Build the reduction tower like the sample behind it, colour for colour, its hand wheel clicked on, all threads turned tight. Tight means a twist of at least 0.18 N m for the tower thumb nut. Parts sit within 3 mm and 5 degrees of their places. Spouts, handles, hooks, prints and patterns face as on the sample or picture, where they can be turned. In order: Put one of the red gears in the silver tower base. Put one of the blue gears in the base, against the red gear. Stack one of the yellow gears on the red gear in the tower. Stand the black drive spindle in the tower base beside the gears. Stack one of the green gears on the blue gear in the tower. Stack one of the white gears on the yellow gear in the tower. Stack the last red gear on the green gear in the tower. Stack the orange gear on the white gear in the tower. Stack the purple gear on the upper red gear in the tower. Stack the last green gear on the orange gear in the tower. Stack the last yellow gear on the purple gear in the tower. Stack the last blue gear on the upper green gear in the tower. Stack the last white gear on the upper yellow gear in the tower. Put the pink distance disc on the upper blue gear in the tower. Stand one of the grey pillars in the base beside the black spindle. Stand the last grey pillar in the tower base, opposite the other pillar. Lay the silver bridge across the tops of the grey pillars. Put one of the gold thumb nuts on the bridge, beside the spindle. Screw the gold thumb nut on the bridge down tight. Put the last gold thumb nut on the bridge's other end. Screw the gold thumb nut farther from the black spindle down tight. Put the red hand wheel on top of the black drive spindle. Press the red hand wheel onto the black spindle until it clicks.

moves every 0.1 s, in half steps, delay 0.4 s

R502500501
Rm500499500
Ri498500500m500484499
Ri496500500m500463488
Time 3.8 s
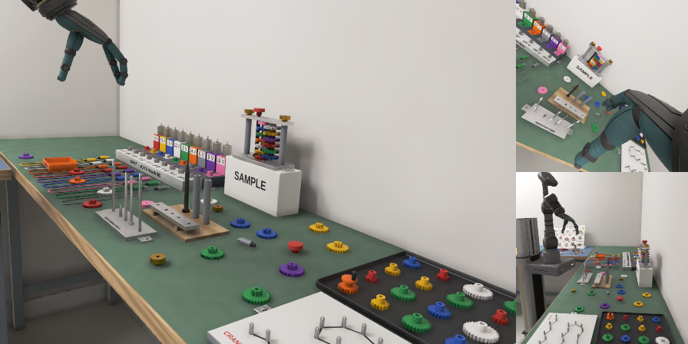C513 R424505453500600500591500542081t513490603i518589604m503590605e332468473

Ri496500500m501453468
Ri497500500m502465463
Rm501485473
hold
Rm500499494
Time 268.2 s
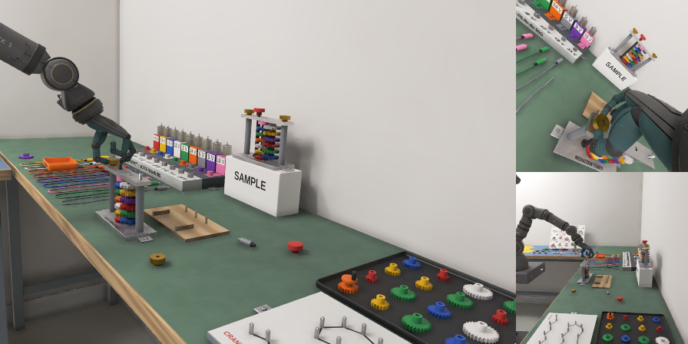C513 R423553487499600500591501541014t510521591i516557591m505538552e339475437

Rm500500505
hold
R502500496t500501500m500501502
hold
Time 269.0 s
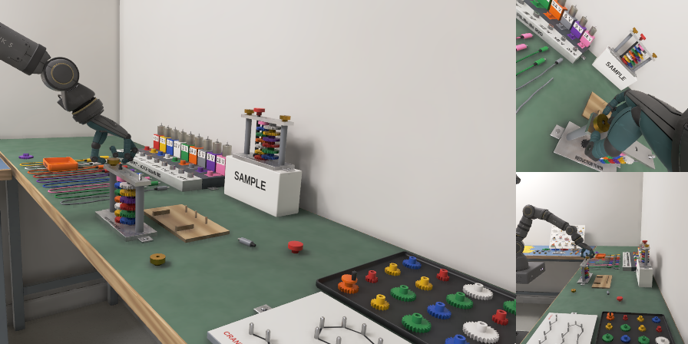C513 R424553487499600500591501541021t513516591i514562592m505536562e339476437

Ri501495500
Rt501504498i501496498m500500499
Rt501511496i501492495m500500497
Rt502518492i503485491
Rt502518492m500500497
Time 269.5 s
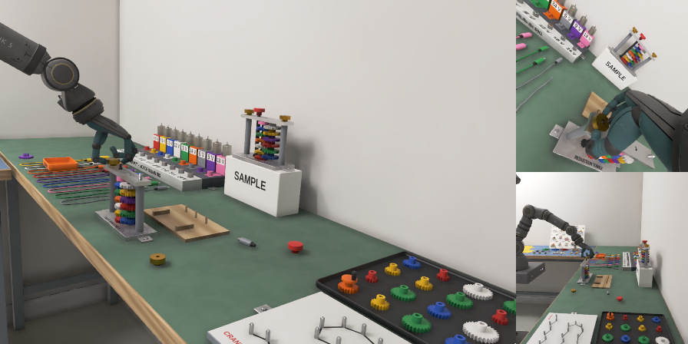C513 R424553486499600500591501541016t514519591i514559592m505537562e339476437

Rt503520491i503484492m500500497
R504496502
Rm500500497
Ri501484492
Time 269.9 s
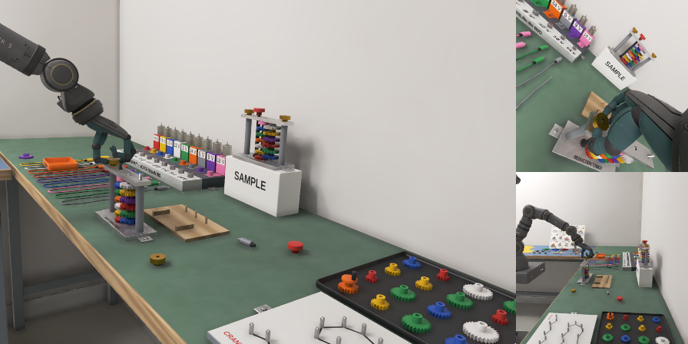C513 R424553486500600500591500541012t513522590i515555590m505537560e339476437

R504498502500502500500
R504498502500514500500t504519490m500500498
R504498500500530500500
R503500499500552500500
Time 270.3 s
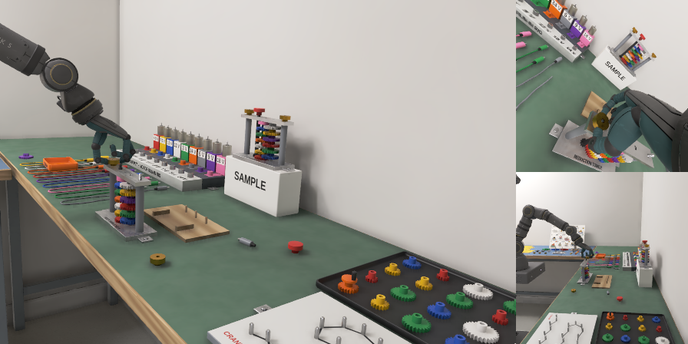C513 R424553486500600500591500541010t513523590i517555590m505537557e339476437

R503498499500566500500m500501498
R502496505501560498500
R503496508501544498500
R502500501500492500500
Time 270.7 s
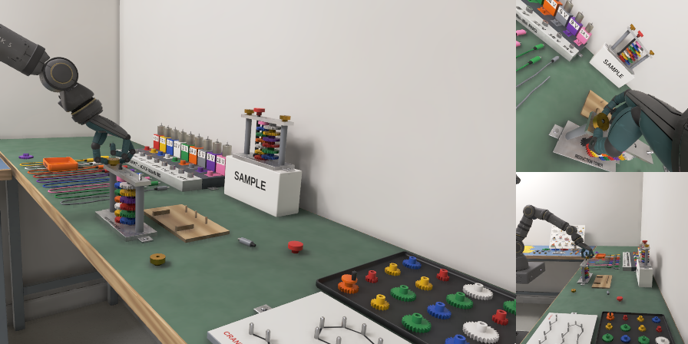C513 R424553486500600499594501534010t512523590i515555590m505537554e338476439

hold
Rt509518490
hold
hold
